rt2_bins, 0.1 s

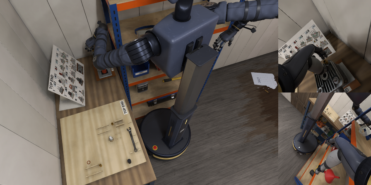R 17 -466 242, 0 0 -100, 13 99 0, 96, tips 15 -12 123, 21 106 124, 4 106 125, -13 107 122, -28 104 102. L 645 270 190, 7 2 -100, -42 -91 -4, 29, tips 15 -25 125, 23 -69 125, 7 -68 125, -10 -40 66, -21 -39 59. Base. Camera -430 560 1135, 47 -30 -83, -59 -81 -4

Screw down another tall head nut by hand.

0 128 128 128 128 128 128 0 128 128 128 128 128 128 128 128 128 128 128 128 128 128 128 128 128 128 126 128 154 178 128 128 128 128 128 128 128 128 128 128 128 128 128 128 128 128 128 128
